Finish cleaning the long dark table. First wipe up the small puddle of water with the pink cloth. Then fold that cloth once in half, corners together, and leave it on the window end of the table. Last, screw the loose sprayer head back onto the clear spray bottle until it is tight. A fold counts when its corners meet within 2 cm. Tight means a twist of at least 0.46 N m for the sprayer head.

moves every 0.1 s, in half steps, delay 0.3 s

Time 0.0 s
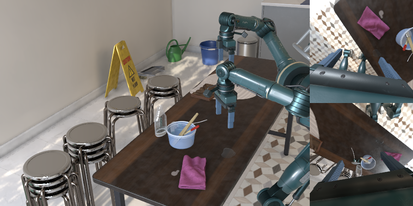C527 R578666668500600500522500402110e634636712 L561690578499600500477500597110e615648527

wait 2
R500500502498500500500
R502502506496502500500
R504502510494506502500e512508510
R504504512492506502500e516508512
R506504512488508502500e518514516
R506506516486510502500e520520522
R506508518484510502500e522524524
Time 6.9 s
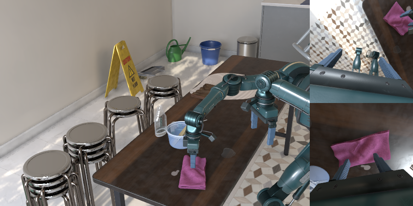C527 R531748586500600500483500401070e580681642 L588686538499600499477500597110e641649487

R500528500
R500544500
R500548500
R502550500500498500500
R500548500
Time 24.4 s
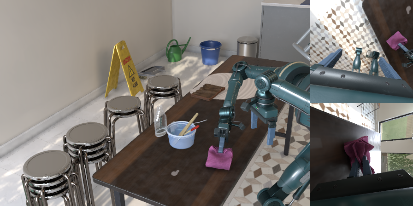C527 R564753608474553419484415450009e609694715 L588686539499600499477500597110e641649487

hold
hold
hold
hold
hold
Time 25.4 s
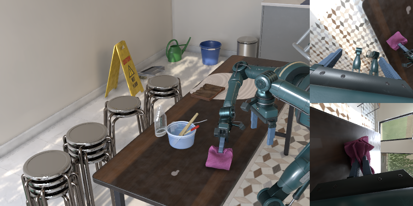C527 R564753608474553419484415450009e609694715 L588686539499600499477500597110e641649487

hold
hold
hold
hold
hold
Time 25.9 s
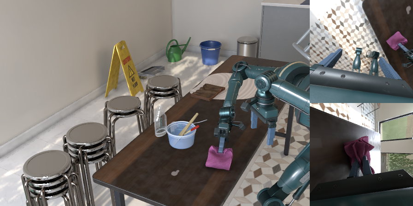C527 R564753608474553419484415450009e609694715 L588686539499600499477500597110e641649487

hold
hold
hold
R500500502
R502500506500500500521
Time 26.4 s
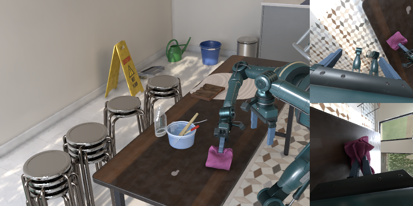C527 R564753608474553419484415450009e609694715 L588686539499600499477500597110e641649487

hold
R502498504
R502498502
R502496506
R504488514
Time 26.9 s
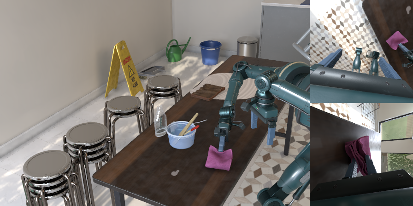C527 R565753609474553419484415450029e609694715 L588686539499600499477500597110e641649487

R508478524
R510472530
R512468530
R508458522514498494500
R504448516530500488500
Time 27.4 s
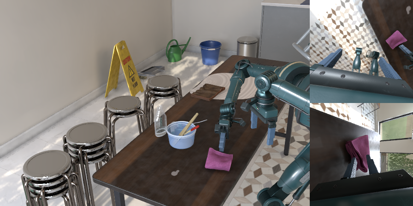C527 R566749613474553419484415450030e612693718 L588686539499600499477500597110e641649487

R500438514542504484500
R498434520544512480494
R492438532534524474500
R488454540520538470500
R484472544508546470500
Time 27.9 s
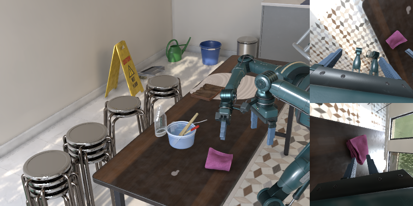C527 R568737618479571433476430433029e616687720 L588686539499600499477500597110e641649487

R482482544500550470500
R482486542496552472500
R482486542496552474500
R482486542496552474500
R484488542496552472500
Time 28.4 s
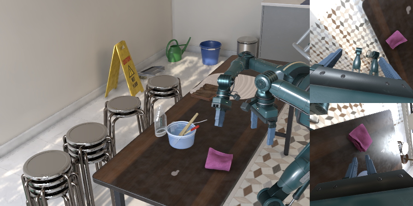C527 R564727628479584450436449442024e614682720 L588686539499600499477500597110e641649487

R484488542496552472500e510490504
R484486542496552472500
R482486544496552472500
R484486542496552472500
R484486542496552474500
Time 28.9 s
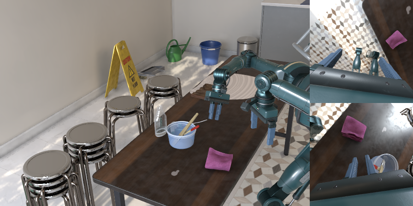C527 R560724639478588457407468481024e618681722 L588686539499600499477500597110e641649487

R484486542498552474500
R484488542498552474500
R484486540496552472500
R484486542496552472500
R484488542496552474500
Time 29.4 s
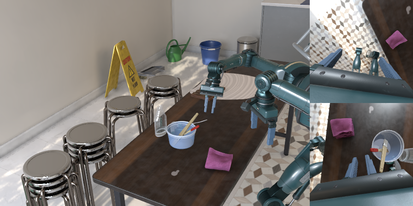C527 R555720651482591464404492528024e619679722 L588686539499600499477500597110e641649487

R482492546496552474500
R478494550496552474500
R472500554496550472500
R466508560496550472500e490488492
R458518570498550474500e484494490
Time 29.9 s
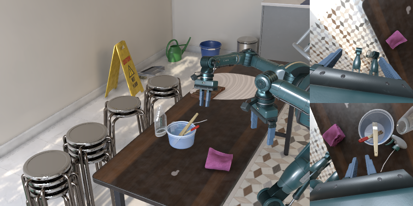C527 R551717662488594467428515568024e618679722 L588686539499600499477500597110e641649487

R450524578498550474500e476498484
R446534582498548474500e468500478
R444538580498542478500
R452548568498534484500
R462560552498528488500
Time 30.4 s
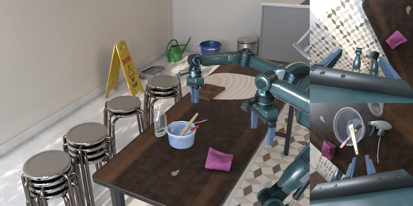C527 R540721680497594467472531591024e614678719 L588686539499600499477500597110e641649487

R476568528500518492500
R488568508
R496566498
R500556496
R500534496
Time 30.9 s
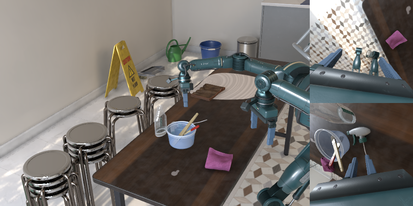C527 R530735693501594465499535594024e605680713 L588686539499600499477500597110e641649487

R500512498500500500500
hold
hold
R500518492500500500497
R500538482
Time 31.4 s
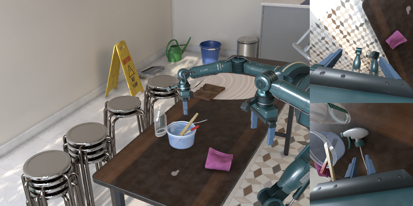C527 R530745692501594466499535594024e604684712 L588686539499600499477500597110e641649487

R500550476
R500546478502500500500
R500540484
R500534488
R500530490
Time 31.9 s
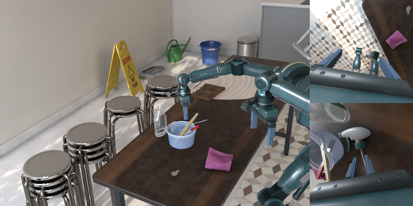C527 R530753689501594466499534594021e603686711 L588686539499600499477500597110e641649487

R500528490
R500518494
hold
R500500500
R500500500500500500479
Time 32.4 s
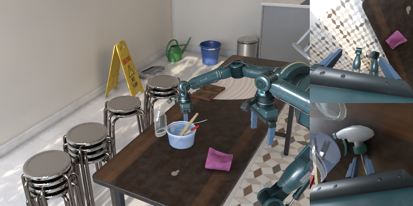C527 R530761686501594466499534594021e602689710 L588686539499600499477500597110e641649487

hold
hold
hold
hold
hold
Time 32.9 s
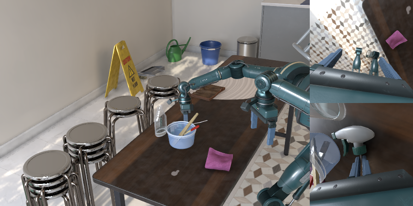C527 R530761686501594466499534594004e602690709 L588686539499600499477500597110e641649487

R504478510 L498498520500506502460
R506456520 L496496542502514504460
R510438526498500502500 L496494560502520506460
R514432522498498504500 L496494566502522508465
R518418520498496508500 L494494570502524508500e476484534
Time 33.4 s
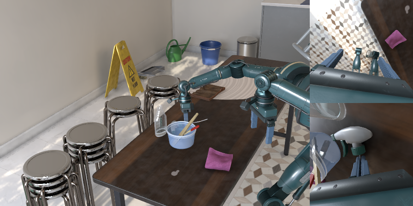C527 R531758687501594466499534594003e602689710 L588685541498600500480500598100e640649488

R524410512496492514500 L494494570502524508500
R538412494494488522500 L494492568502522508500
R550420474492484530500 L496492568502522508500
R560434452492480536500 L496494570502524508500
R562446436490476542500 L494494570502524508500
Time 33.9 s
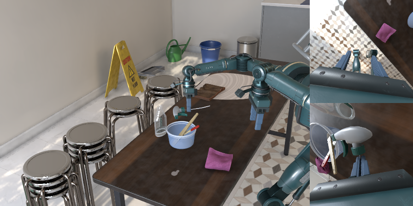C527 R535738691495593464493535593003e611683718 L587684558492600502500498600060e634646496

R560454428488474544500 L494494570502522508500e480488542
R554458428486474546500 L494492568502522508500e482488542
R544464430486474546500 L496494568502522508500e480490542
R538468432488474548500e564516512 L494494570502524508500e480494544
R530474436488474546500 L494494568502524508500
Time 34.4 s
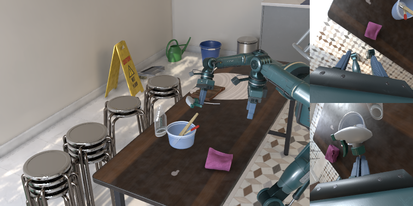C527 R551723677471584454463534586003e635683729 L586682576486599506521498598060e627643506

R526476438488474546500 L494492570502524508500
R522478440488474546500 L496492568502522508500
R522480440488474546500 L496494570504522508500
R524480442488476546500 L496494570504522510500
R524478442488476546500 L494494570502524510500
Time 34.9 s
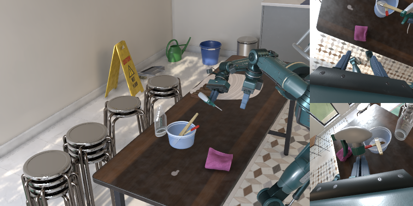C527 R559715660452561437432520571003e650687732 L584680595481598510541498591060e622642518

R524478442490476546500e510526498 L496492570502524508500
R526478442490474546500 L494492570502524508500
R528478440488474548500 L494494570502522508500
R528478442488474546500 L496494568502522508500
R526478446490476544500 L496494560502520508500
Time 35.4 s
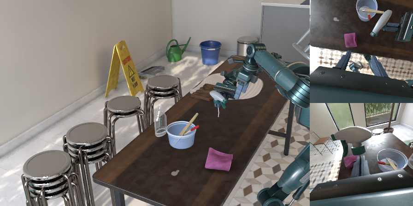C527 R565709645448533422416494554003e656690732 L583679613477596517559500580060e618641532

R524482452492478540500e482532494 L498494548502516506500
R516490470496486524500 L498498528
hold
R502500500500498502500 L500500500500502500500
hold
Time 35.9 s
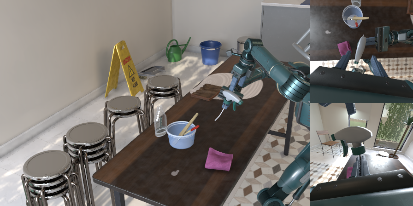C527 R572704632457507410414465538003e653700730 L583677628474594522572503569060e617642544

hold
L492516500502502502484e498504494
L484534502504504502500e492514490
L482544504504506500500
L484542506504506500500
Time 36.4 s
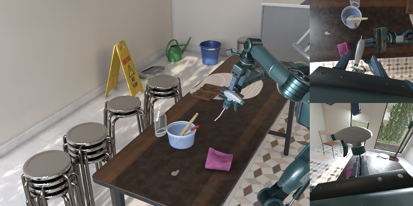C527 R572704631459506409414464537003e652701730 L582677628475594523573503568060e616642545

L488540508
L490534508
L490534510
L492532508
L494520506
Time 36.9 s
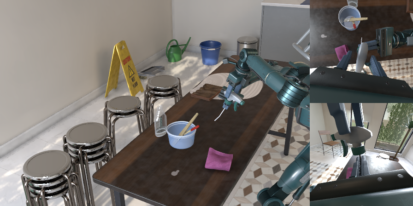C527 R572704631458506409414464537003e652701730 L578688630475593526576502565052e614647544

L498506502
hold
L500500498500500500460
L500498500500500500460
L500498500500500500460
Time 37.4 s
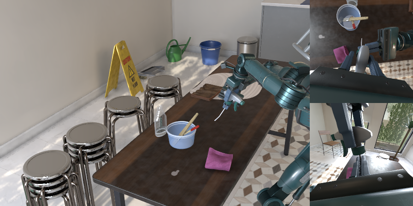C527 R572704631459506409414464537003e652701730 L577693631475593526576502565044e612650545

hold
L498500498
hold
hold
hold
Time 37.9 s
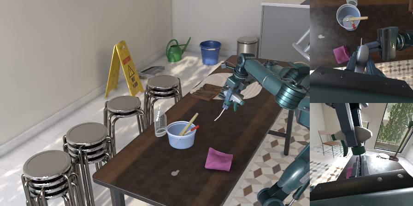C527 R572704631458506409414464537003e652701730 L577693631475593526576502565026e612650545

R502500500500500500522
hold
hold
hold
hold
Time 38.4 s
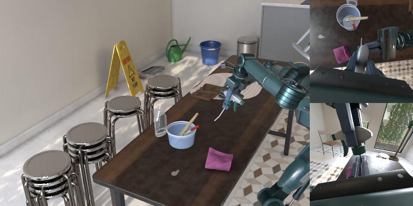C527 R572704631458507409414464537009e652701730 L577693631475593526576502565026e612650545

hold
R502500508
R510498524e528502500
R516498542e550506500
R522498556e564514494
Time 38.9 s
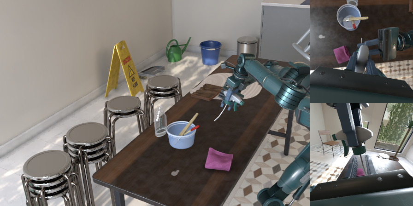C527 R572704631458507409414464537025e652701730 L577693631475593526576502565026e612650545

R512502566498504498540
R494508572496506496540
R476514572496508494540 L502500498498488496500
R464518570494508492540 L502496494498470490500
R458518566494510490537 L504490490498446484500
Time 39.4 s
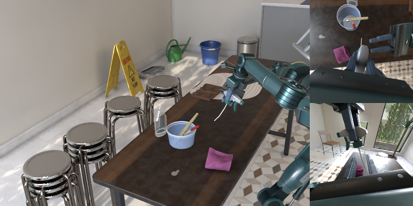C527 R576704644457506410415465539034e665704729 L577693631475593526576502565026e612650545

R456520564494510492500 L508488486496426478500
R456520566496512492500 L510486484494414474500
R458520566496512492500 L512486484494410472500
R456520564496510490500e482504502 L512486484496408472500e516484538
R452522562494510490500 L512486486496406474500
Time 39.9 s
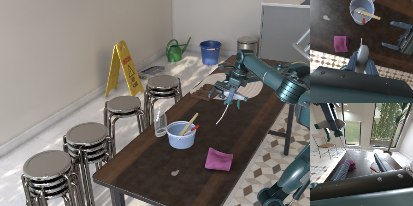C527 R566709662450505414416473547079e667706728 L578691629479597514541496591026e614647549

R450524560494512492500 L512484488498406478500
R446528554496512492500 L512484488500404482500
R442528546496512492500 L508482486500404488500
R438530540494512492500 L506484488500404494500
R440528534494510492500e442460508 L506484490500408498500
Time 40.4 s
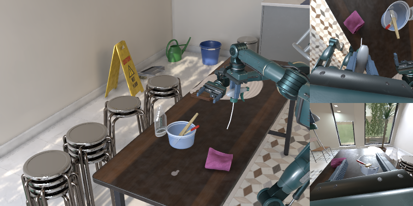C527 R554715679442505419419482556085e661706729 L581687625496600500458498591026e618644559

R446526524496508494500e434424510 L506486490500420500500e516476494
R450524516498508494500e428412506 L506488490500430500500
R446526514498508494500e420426492 L504488492498428500500
R436530512496508494500e406440480 L504486492498416500500
R428532512496510494500e400456470 L506484490500406500500
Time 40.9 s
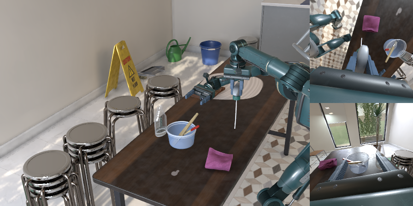C527 R539722688436506423423490563085e647697730 L583683622500600500406500534026e620639558

R426536510496510492500e408484464 L508484488500402500500e512484494
R430534506496510494500e422506464 L508484488500402500500e522474496
R436538502496508494500e434522464 L506484488500402500500e526470500
R446536496496508496500e446528466 L506482488500402500500e528470500
R458536486e462534472 L506484488500402500500
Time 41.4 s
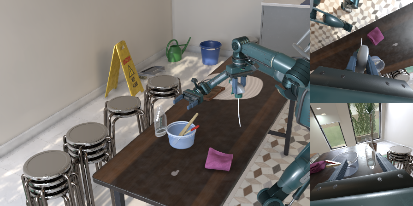C527 R522731691431508428428497569085e623683725 L585680620500600500410500457026e624634557

R468534482e472532476 L508484488500402500500
R476530482e478530480 L508482490500402500500
R484520486 L506482490500402498500
R494510494 L506484490500402498500
L508484488498402500500e516486498
